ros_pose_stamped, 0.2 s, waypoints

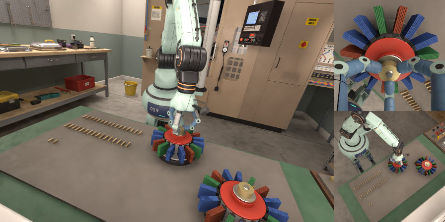R 418 226 907, -1 0 -100, 46 -89 0, 27, tips 0 -22 131, 19 11 131, -18 11 131. Base. Camera 939 325 1208, -88 -26 -40, -33 94 11
pose: {position: {x: 0.4181, y: 0.2257, z: 0.9072}, orientation: {x: -0.972, y: -0.237, z: 0.002, w: 0.002}}
gripper: {position: 0.0272}
thumb: {thumb_x: 0.0000, thumb_y: -0.0219, thumb_z: 0.1313}
index: {index_x: 0.0187, index_y: 0.0106, index_z: 0.1314}
middle: {middle_x: -0.0184, middle_y: 0.0109, middle_z: 0.1315}
base: {forward: 0.0000, left: 0.0000, turn_left: 0.000}

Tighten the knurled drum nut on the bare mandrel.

pose: {position: {x: 0.4182, y: 0.2257, z: 0.9073}, orientation: {x: -1.000, y: 0.014, z: 0.005, w: -0.001}}
gripper: {position: 0.0126}
thumb: {thumb_x: 0.0000, thumb_y: -0.0054, thumb_z: 0.1213}
index: {index_x: -0.0042, index_y: -0.0025, index_z: 0.1126}
middle: {middle_x: 0.0045, middle_y: -0.0023, middle_z: 0.1126}
base: {forward: -0.0001, left: -0.0001, turn_left: 0.000}
